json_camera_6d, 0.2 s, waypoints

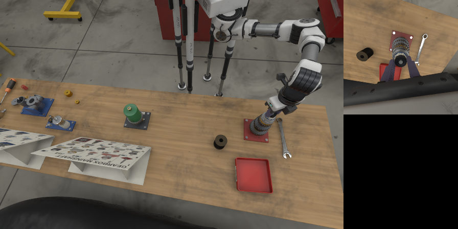R 419 -8 723, 11 42 90, 95 -32 4, 32. Base. Camera 1715, -10 -42 -90
{"arm": {"position": [0.419, -0.008, 0.723], "rotation": [-0.299, -0.851, 0.432, 0.948, -0.316, 0.035], "gripper": 0.032}, "base": [0.000, 0.000, 0.000]}

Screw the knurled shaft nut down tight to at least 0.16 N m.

{"arm": {"position": [0.419, -0.008, 0.723], "rotation": [-0.043, -0.904, 0.426, 0.994, -0.083, -0.077], "gripper": 0.001}, "base": [0.001, 0.001, 0.000]}
